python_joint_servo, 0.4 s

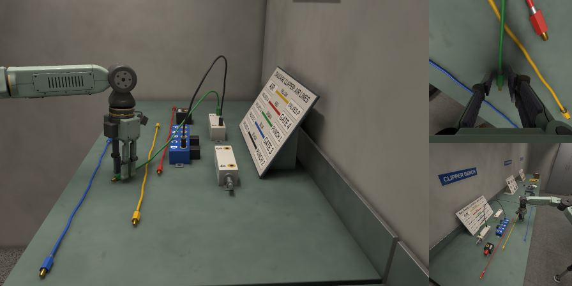R joints 60 112 -95 79 -70 94 -34, 762 -216 26, -6 -7 -100, 77 -63 0, 30. Torso joints 567. Base. Camera 934 -1074 452, 8 92 -38, 100 -8 2
arm.servo_j([1.056, 1.963, -1.664, 1.372, -1.218, 1.635, -0.590])
arm.gripper.move(0.030)
torso.move(0.567)
base.move(0.000, 0.000, 0.000)

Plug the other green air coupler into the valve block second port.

arm.servo_j([1.057, 1.956, -1.668, 1.378, -1.224, 1.626, -0.586])
